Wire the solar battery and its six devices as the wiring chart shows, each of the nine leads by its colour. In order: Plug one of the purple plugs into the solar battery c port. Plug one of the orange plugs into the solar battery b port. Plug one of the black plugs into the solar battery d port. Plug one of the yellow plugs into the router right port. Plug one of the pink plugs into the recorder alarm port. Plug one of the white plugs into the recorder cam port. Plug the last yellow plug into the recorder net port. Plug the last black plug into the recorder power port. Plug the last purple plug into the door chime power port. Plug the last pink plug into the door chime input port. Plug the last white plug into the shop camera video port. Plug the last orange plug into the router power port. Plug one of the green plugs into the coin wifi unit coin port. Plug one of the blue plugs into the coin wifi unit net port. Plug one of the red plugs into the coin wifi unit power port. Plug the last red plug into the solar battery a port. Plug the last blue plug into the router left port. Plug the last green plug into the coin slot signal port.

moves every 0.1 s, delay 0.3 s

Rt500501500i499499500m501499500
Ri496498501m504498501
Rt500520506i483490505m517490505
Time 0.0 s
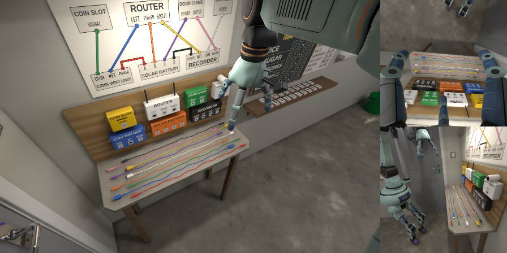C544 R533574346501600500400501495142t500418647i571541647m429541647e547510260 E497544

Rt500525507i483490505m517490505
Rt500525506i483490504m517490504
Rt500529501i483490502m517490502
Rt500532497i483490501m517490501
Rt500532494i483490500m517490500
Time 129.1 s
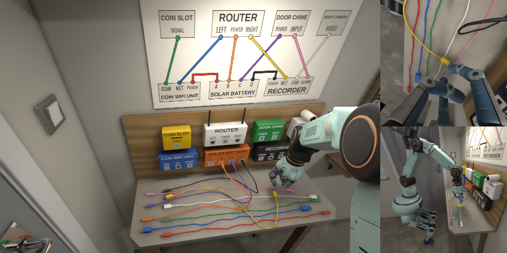C534 R588643357500600505508495600029t500529602i517510647m483510647e563531286 E492534

R497503501500497500500
R493507502500494500500
R490511503500490499500
R489512504500488499500
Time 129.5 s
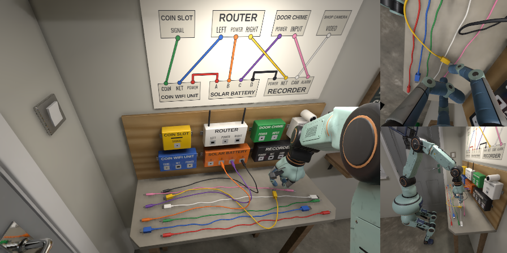C534 R588643356500600505507495600029t500529602i517510647m483510647e563531286 E492534

R490510503500490500500
R492508502501493500500
R496504501501496500500
hold
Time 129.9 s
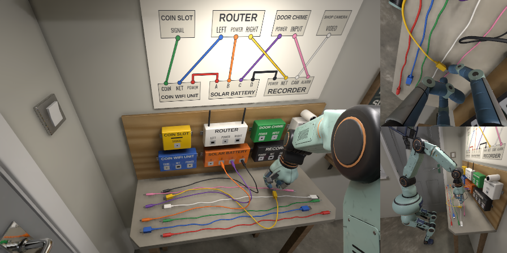C534 R583648358500600505492495600029t500529602i517510647m483510647e562533288 E492534

R500500500
hold
Ri493496500m507496500
hold
Ri493496500m507496500
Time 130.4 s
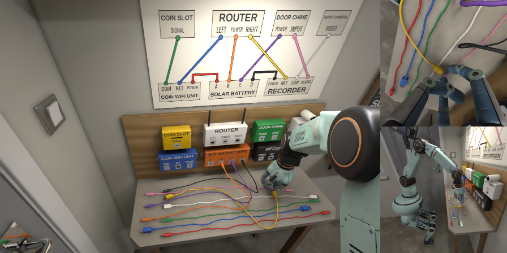C534 R582649358500600506487494599029t500529602i517510647m483510647e562534289 E492534

Ri494497499m506497499
Ri496498500m504498500
hold
hold
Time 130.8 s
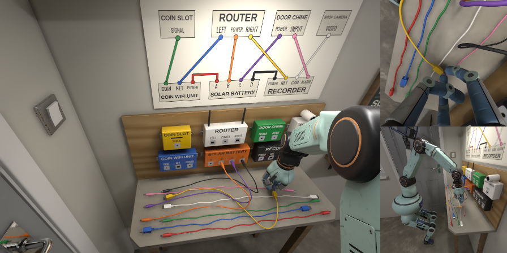C534 R582649358500600506487494599019t500529602i510506647m490506647e562534289 E492534

hold
Rt500499498
Rt500499497
Rt500499498
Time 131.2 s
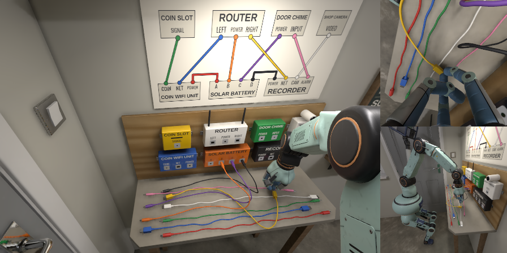C534 R582649358500600506487494599014t500528601i507504647m492504647e562534289 E492534

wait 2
R500508500499500500500t500500501
R500516500
R501518500t500501502
R501516499t500501502
R503511499500500501500
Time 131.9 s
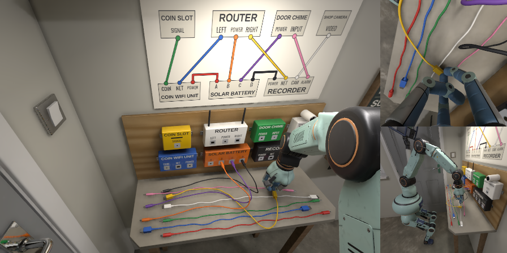C534 R582652358500600505487495599014t500528600i507504647m492504647e562534290 E492534

R505506499t500499498
R509503499
R512500498m501499499
R514499498
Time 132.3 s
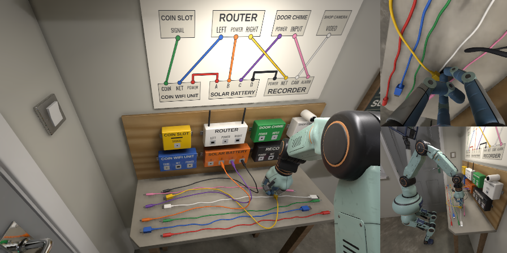C534 R583657358499600505487495599014t500529602i507504647m493504647e563538293 E492534

R515498498
R512496498
R510492498t500501501
R506486499t500501502
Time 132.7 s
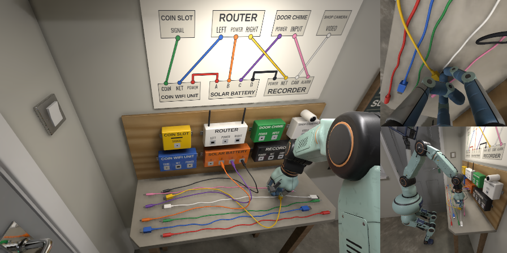C534 R588658357499600505487495599013t500527600i508504647m493504646e565538293 E492534

R502482500t500501502
R500481501
R500483500t500499498
R500491500
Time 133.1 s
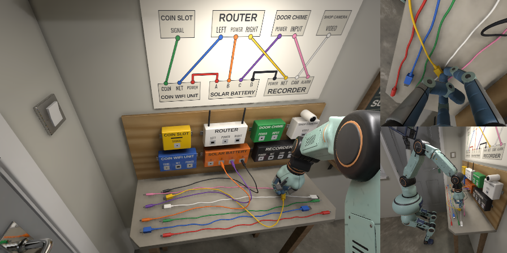C534 R592653357499600505487495599014t500528602i508504647m493504646e567537291 E492534

hold
hold
hold
Rt500501501i507504500m493504500
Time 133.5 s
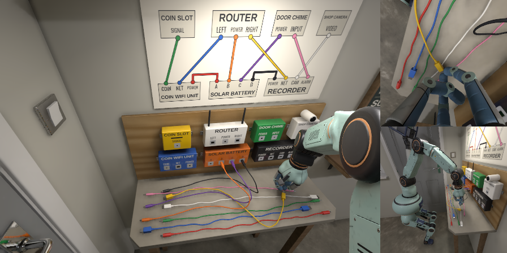C534 R592647357499600505487495599013t500528600i508504647m493504646e566534289 E492534

hold
Rt500501501i507504499m492505500
Rt500500502i505503500
Rt500500501i503502500
Rt500499498
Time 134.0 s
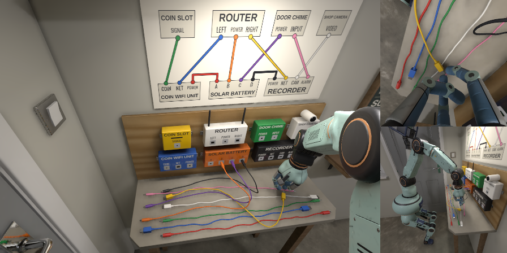C534 R592648357499600505487495599022t500528601i513507647m488507646e566534289 E492534

hold
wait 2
R501498499500502500500
R503495498500506500500t500500501
R506493498500509499500
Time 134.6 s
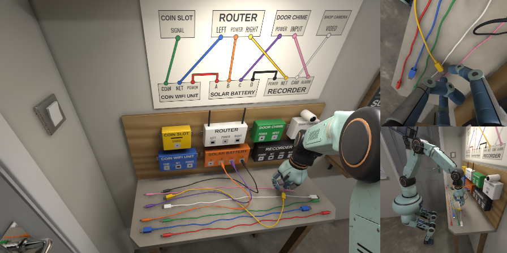C534 R592648357499600505487495599027t500527600i516509647m484509646e566534289 E492534

R508491497500512499500t500501502
R506492497500510500500t500501502
R504494498500507500500
R502497499500504500500
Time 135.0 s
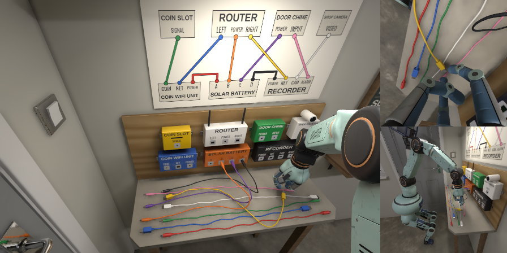C534 R593646356500600505495495600027t500528600i516510647m484509646e566533288 E492534

hold
R500500500
hold
hold
